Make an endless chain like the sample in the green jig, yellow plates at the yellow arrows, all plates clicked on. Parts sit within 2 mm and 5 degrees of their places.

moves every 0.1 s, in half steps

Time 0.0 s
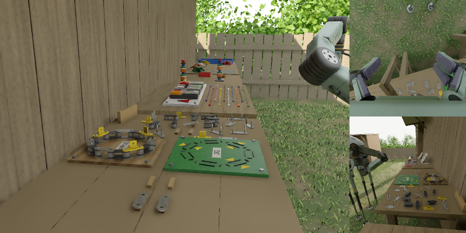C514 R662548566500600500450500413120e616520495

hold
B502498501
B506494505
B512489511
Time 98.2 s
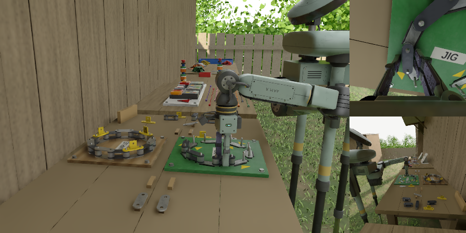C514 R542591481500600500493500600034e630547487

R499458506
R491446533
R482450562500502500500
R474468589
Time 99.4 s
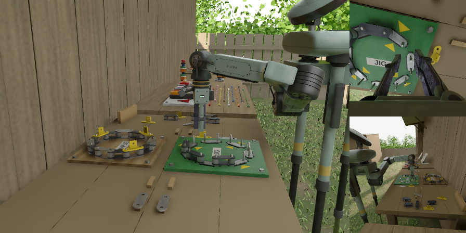C514 R526579536500600499497501600034e604532493

R465500615502502500500
R467500616502502500500e407508533
R467500612500502500500e404518536
R467500614502504500500
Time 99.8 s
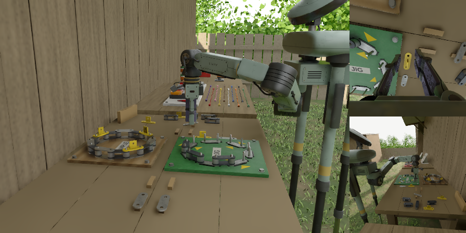C514 R518579561500600500499500600034e584532501

R467500616
R467500616e414498565
R465500613500502500500e409518568
R467502612500504500500e416516574
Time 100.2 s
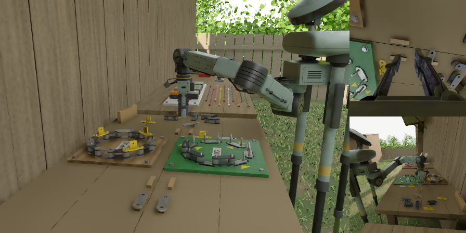C514 R511579586501600500501500600034e564532515

R467500614e429502583
R467498612502502502500
R467500616
R465502611502502502500
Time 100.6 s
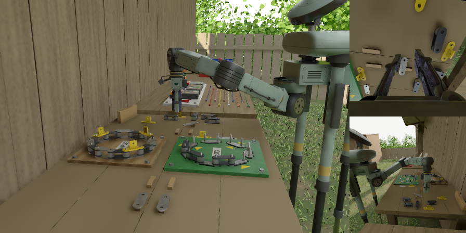C514 R503579611501600500503500600034e550532535

R468504610502504502500
R474514589
R480526563
R487528530
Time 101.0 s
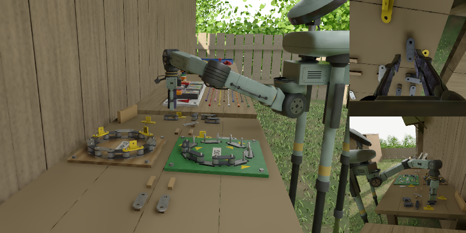C514 R498583631500600500504500600034e542533553

R496524507
R500518498500502500500
R500512498
hold
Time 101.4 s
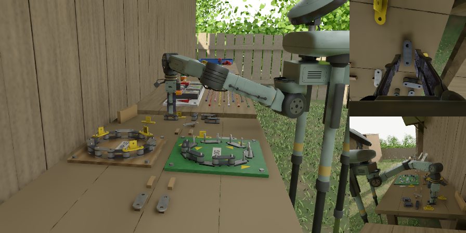C514 R497587632500600500505500600034e541535553

hold
hold
R498514500
R498528500
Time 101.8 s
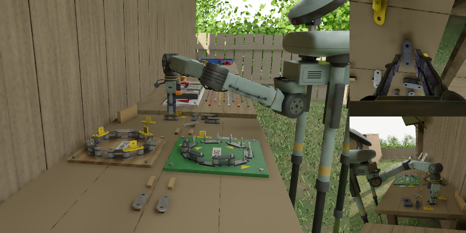C514 R497588632500600500505500600034e541536553

R498536500
R500532498
R500524498
R500512500
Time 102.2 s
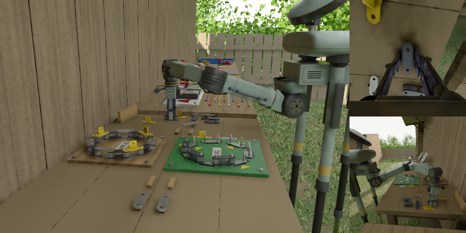C514 R497595632500600500505500600034e540539552

hold
hold
R500500500500500500481
hold
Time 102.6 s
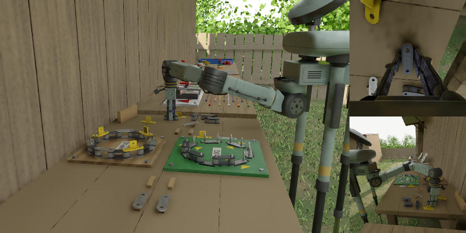C514 R497595632500600500505500600031e540539552

hold
hold
hold
hold
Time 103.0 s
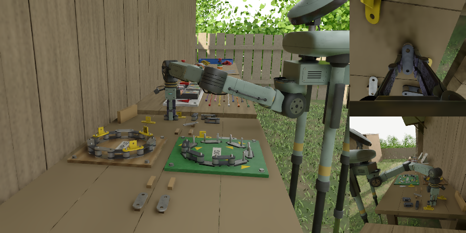C514 R497595632500600500505500600023e540539552

hold
hold
hold
hold
R500478500
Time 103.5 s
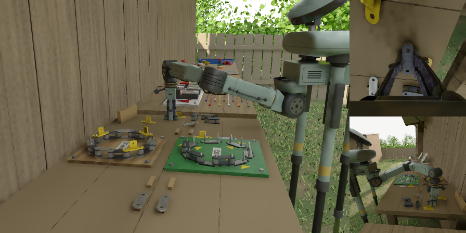C514 R497595632500600500505500600023e540539552

R500454498500498500500
R505426485500492500500
R510410465500488500500
R518424434500484500500
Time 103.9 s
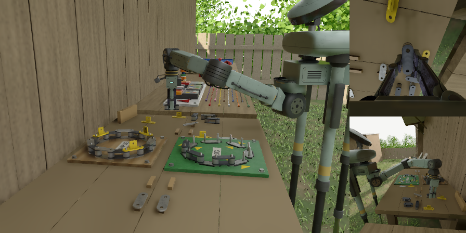C514 R499578626500600500499500600023e543532550

R527452406500484500500
R531476388500482500500
R534490381500482498500e555498399
R534500383498482498500e558506404
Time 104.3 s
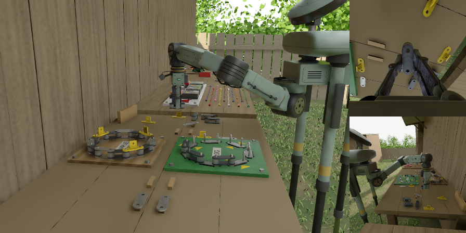C514 R506574602499600501485499599023e554528530

R533502384498482498500
R534500381498482498500
R533500384500484498500
R534502381500482500500
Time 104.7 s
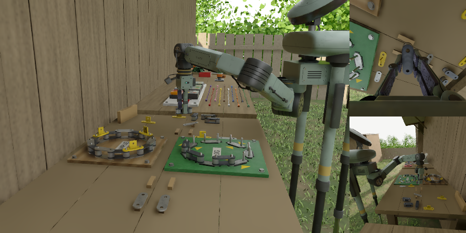C514 R513574577500600501472499596023e570529512

R534500383498482500500
R534500383498482498500
R534500383500482498500
R534500383500482500500
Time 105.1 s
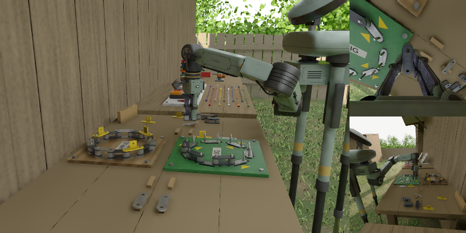C514 R521574551500600501459499591023e589531499

R533502386498484500500e576522461
R526510408498486500500
R519518432498490498500
R510522463498494500500
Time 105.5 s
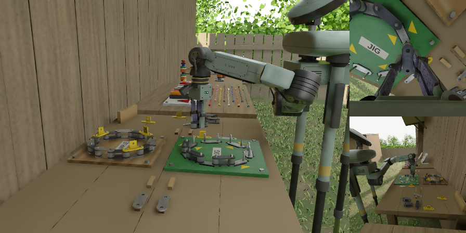C514 R526577533500600500451500587023e603536492

R503520488
R500516500
R500510500
R500504500
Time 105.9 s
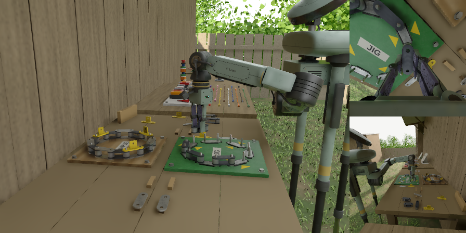C514 R526580532500600500450500587023e604538491

hold
hold
R500504502
R500510502
R500514500
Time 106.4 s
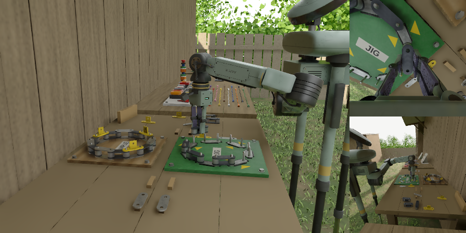C514 R526582533500600500450500587023e604538491

R500512500
R500512500
R500516500
R500522498
